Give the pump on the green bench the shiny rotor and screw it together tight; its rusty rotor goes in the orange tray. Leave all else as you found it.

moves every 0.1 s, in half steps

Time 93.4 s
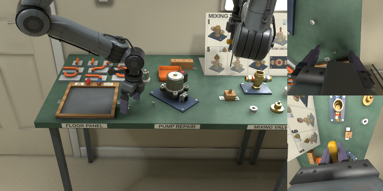C535 R595630520500600500516500401021e575581432 L486671480489599505455500411094e418571456

L503434499
L500420500
L499414502
L504420502500498500500
L511432504500492500500
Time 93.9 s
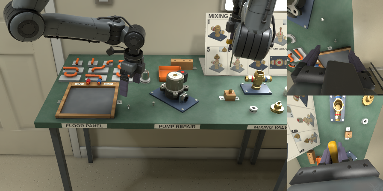C535 R595630520500600500516500401021e575581432 L487649480489599505456500410094e417570442

L524450511501482498500
L541470518502468496500
L558486527503454495500
L575496534502444492500
L586500538502434492500
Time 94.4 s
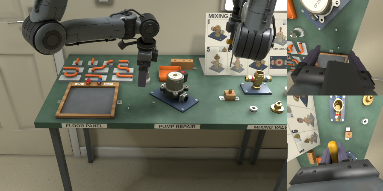C535 R595630520500600500516500401021e575581432 L502644487493600503495503400094e432576434

L596502541502428492500
L598502542502426492500
L595500543500428491500
L583500536499436493500
L569500528498448495500
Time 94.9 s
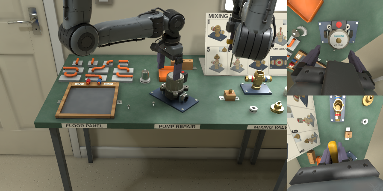C535 R595630520500600500516500401021e575581432 L527644497498600500557501418094e452583445

L549500520500462496500
L529500514499476497500
L514500508499490497500
hold
L500500500500500500500
L498500499
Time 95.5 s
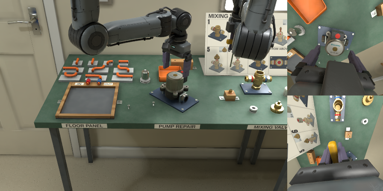C535 R595630520500600500516500401021e575581432 L533644500500600500570500428094e459583448

hold
L500512500
L500532500
L500546500
L499554497
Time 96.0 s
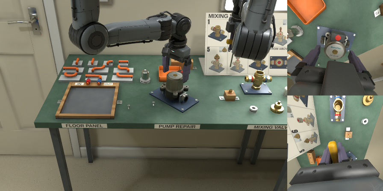C535 R595630520500600500516500401021e575581432 L533650500500600500569500428094e459583449

L500552500
L500542500
L500528500
L500512500
hold
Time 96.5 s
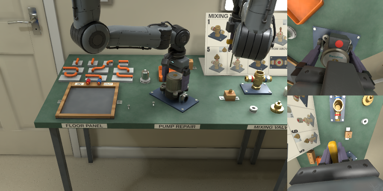C535 R595630520500600500516500401021e575581432 L533660500500600500569500428094e460583451

hold
hold
L500500500500500500460
L500500500500500500460
L500500500500500500460
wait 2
L500500500500500500460
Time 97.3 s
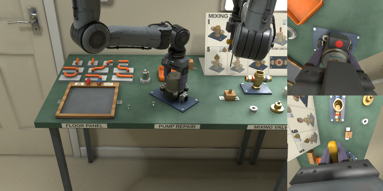C535 R595630520500600500516500401021e575581432 L533660500500600500569500428073e460583451

L500500500500500500460
L500500500500500500490
L500494500500500500490
L500486500500500500490
L500476500
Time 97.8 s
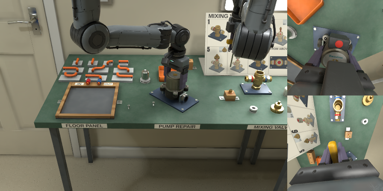C535 R595630520500600500516500401021e575581432 L533658500500600500569500428073e460583451

L500468500
L502460501
L501444503
L501446503
L502460501
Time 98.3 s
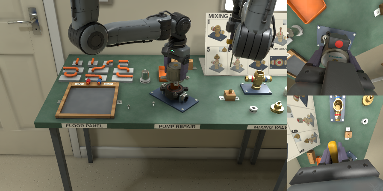C535 R595630520500600500516500401021e575581432 L533647500500600500570500428073e459583449

L502476501
hold
hold
L500496500
hold
L490494501
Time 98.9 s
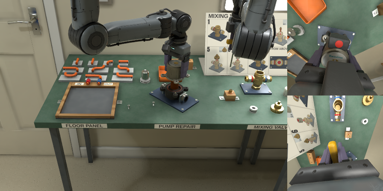C535 R595630520500600500516500401021e575581432 L533646500500600500569500428073e459583448

L470494504
L446494507
L421494512
L402500513
L393512512
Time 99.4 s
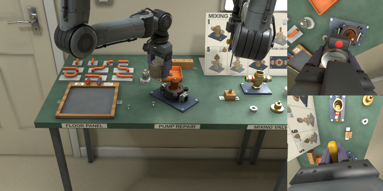C535 R595630520500600500516500401021e575581432 L513646502500600499569499428073e451582439

L400522512
L412530511
L431540510
L452554508
L472562505
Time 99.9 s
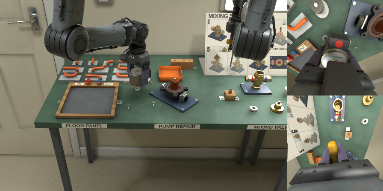C535 R595630519500600500516500401021e575581432 L494659504500600499569500428073e447580431

L489566503
L499556502
L503536499
L500522500
L500516500
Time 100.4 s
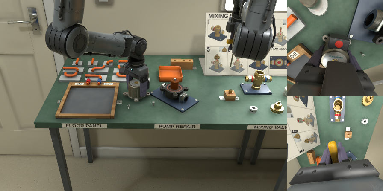C535 R595630519500600500516500401021e575581432 L493672504500600500569500428073e446581436

L499510502
hold
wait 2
L500502500501500498521
hold
hold
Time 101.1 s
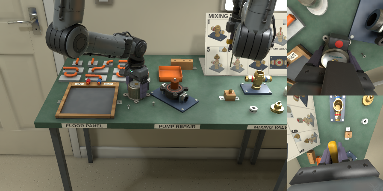C535 R595630520500600500516500401021e575581432 L493673505500600500570500428075e446581437

hold
hold
L500500500
L500490500
L500474500
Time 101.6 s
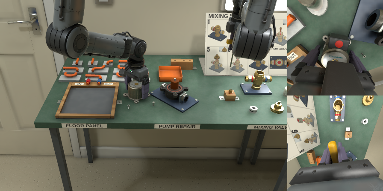C535 R595630520500600500516500401021e575581432 L493673505501600500569499428094e446581436

L500454500
L500438500499500502500
L503434499
L510440499
L523454496
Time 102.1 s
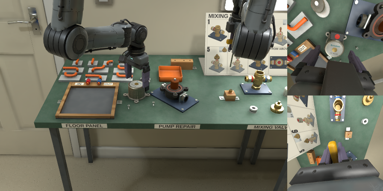C535 R595630520500600500516500401021e575581432 L494657504500600500569500428094e447580431

L540470494
L560478494
L577480492
L590480490
L597478489
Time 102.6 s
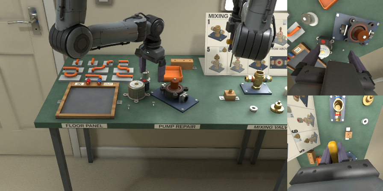C535 R595630520500600500516500401021e575581432 L511650502500600500570500428094e449581438

L593484489
L583496490
L568504492
L549508495
L527506496
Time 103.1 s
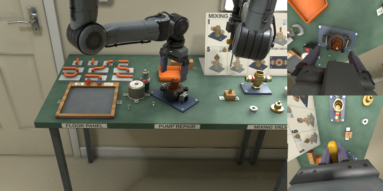C535 R595630520500600500516500401021e575581432 L532649500500600500570500428094e458583449

L510502499
hold
hold
hold
L500518500500500500461
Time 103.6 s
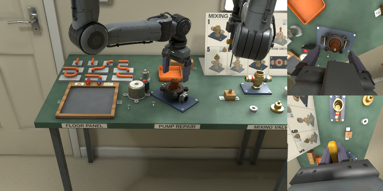C535 R595630520500600500516500401021e575581432 L533650500500600500569500428094e459583449

L498534499
L498544499
L500546500
L502540501
L500530500
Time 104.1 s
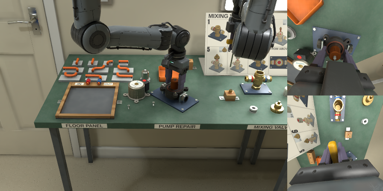C535 R595630520500600500516500401021e575581432 L533661500500600500570500428055e460583451

L500516500
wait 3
L500500500500500500460
L500500500500500500460
L500500500500500500460
hold
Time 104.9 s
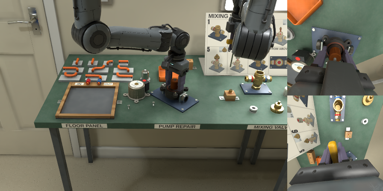C535 R595630520500600500516500401021e575581432 L533663500500600500570500428049e460583451

L500500500500500500460
L500500500500500500465
hold
hold
L500492500
L500480500
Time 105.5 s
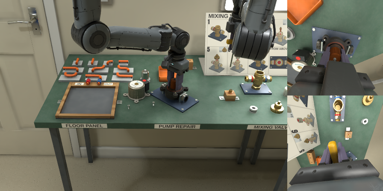C535 R595630520500600500516500401021e575581432 L533662500500600500570500428033e460583451

L500466500
L500458500
L499458506
L499464518
L501476532
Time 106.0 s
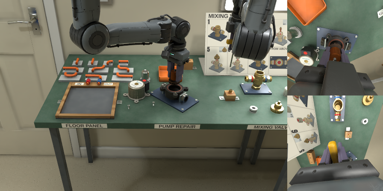C535 R595630520500600500516500401021e575581432 L533652502500600500570500428033e460583450

L500488550
L500496571
L498498592
L500502605
L500510609
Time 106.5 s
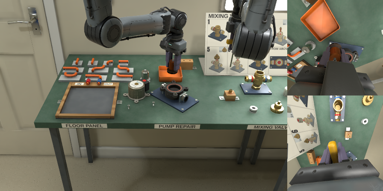C535 R595630520500600500516500401021e575581432 L532652525500600499570500428033e469583459

L499518602
L498524588
L498526567
L497520546
L500510525
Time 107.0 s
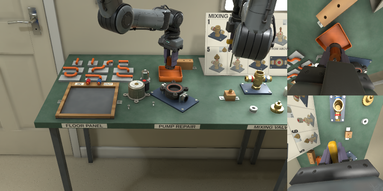C535 R595630520500600500516500401021e575581432 L532658544500600500569500428033e478578476

L501502510
hold
hold
L495518497
L495538493
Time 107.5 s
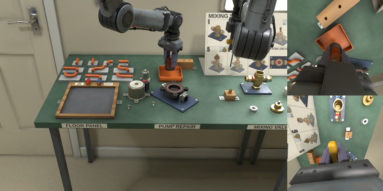C535 R595630520500600500516500401021e575581432 L531662544500600500570500428033e478578477

L497548494
L499544497
L500532500
L500520500
L500510500
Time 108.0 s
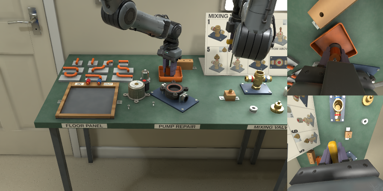C535 R595630520500600500516500401021e575581432 L531671543500600500570500428033e480576480

L500502500
hold
hold
L500500500500500500519
hold
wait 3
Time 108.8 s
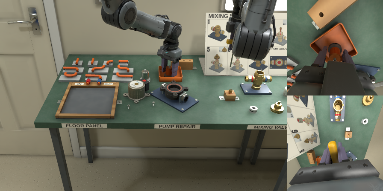C535 R595630520500600500516500401021e575581432 L531671544500600500570500428052e480576481

hold
L500492500
L500476500
L500458500
L500444500
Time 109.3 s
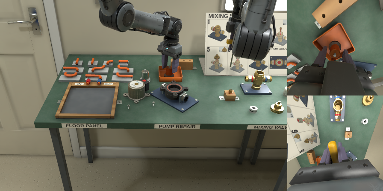C535 R595630520500600500516500401021e575581432 L531664544500600500570500428052e479577478

L494440499
L488448498
L474466493
L460482490
L442494485
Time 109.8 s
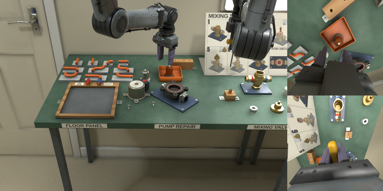C535 R595630520500600500516500401021e575581432 L524654542500600500570500428052e473580471

L426498480
L420502479
L423506479
L438508484
L457506488
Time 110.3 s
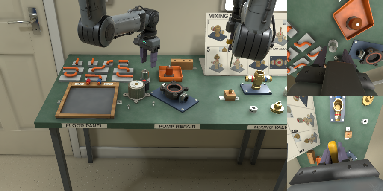C535 R595630519500600500516500401021e575581432 L505655537500600500569500428052e464583460

L476504494
L490502497
hold
hold
hold
L498522499
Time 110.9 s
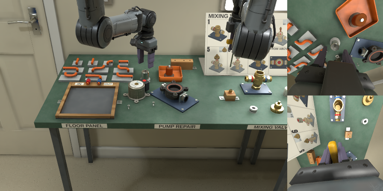C535 R595630520500600500516500401021e575581432 L503655536500600500569500428052e462583458

L498544499
L498556499
L498560499
L498552499
L500538500
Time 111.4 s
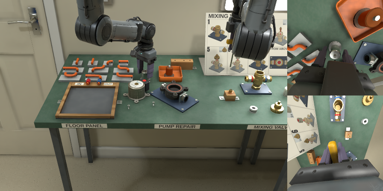C535 R595630520500600500516500401021e575581432 L502669536500600500570500428052e461583462

L500520500
hold
hold
L501500498500500500460
L500500500500500500460
L500500500500500500460
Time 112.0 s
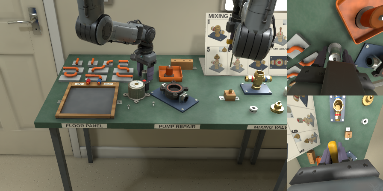C535 R595630520500600500516500401021e575581432 L502672536500600500570500428050e461583463

hold
L502500501500500500460
L500500500500500500490
L500496500500500500490
L500480500500500500490
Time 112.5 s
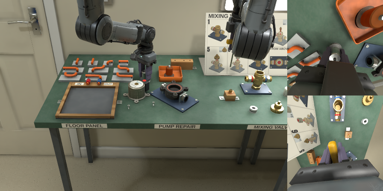C535 R595630520500600500516500401021e575581432 L502671535500600500570500428033e461583463

L502462501
L502442501
L501428498
L508428489
L519442478
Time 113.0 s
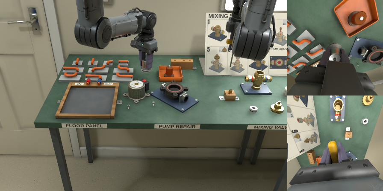C535 R595630520500600500516500401021e575581432 L504655534500600500570500428033e462583457

L533462464
L545482451
L555494437
L563498425
L569498419
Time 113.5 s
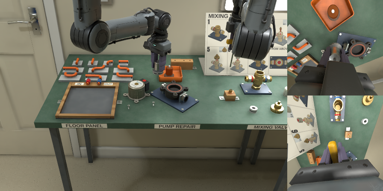C535 R595630520500600500516500401021e575581432 L518651517500600500570500428033e460583450

L569500419
L562506427
L553510440
L537512457
L524510472
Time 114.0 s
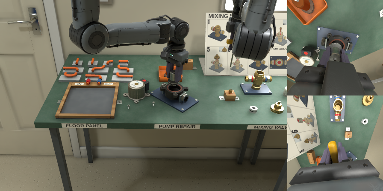C535 R595630520500600500516500401021e575581432 L532654501500600500570500428033e459583450

L511506488
hold
hold
hold
L500514500
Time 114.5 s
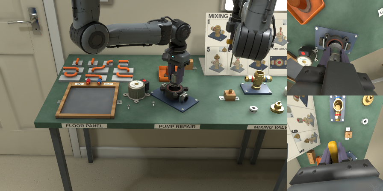C535 R595630520500600500516500401021e575581432 L533655500500600500570500428033e459583450

L500526500501500498500
L499528502
L499524502
L500522500
L501518498
